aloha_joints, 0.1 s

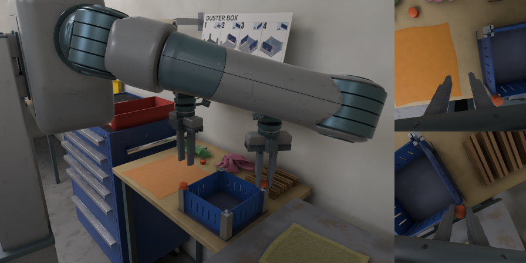R joints 73 48 -95 112 72 -78 7, 530 -246 957, 0 0 -100, 87 -50 0, 25. L joints 71 17 -97 123 -113 89 -65, 397 0 974, 0 0 -100, 12 -99 1, 40. Torso joints 876. Base. Camera -95 -774 1428, 54 77 -36, 82 -57 1
[1.234, 0.292, -1.698, 2.148, -1.971, 1.560, -1.143, 0.31, 1.270, 0.832, -1.657, 1.959, 1.257, -1.367, 0.118, 0.19, 0.876, 0.000, 0.000, 0.000]

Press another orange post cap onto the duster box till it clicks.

[1.256, 0.421, -1.696, 2.131, -1.958, 1.513, -1.280, 0.31, 1.270, 0.832, -1.657, 1.958, 1.256, -1.366, 0.118, 0.12, 0.876, 0.000, 0.000, 0.000]
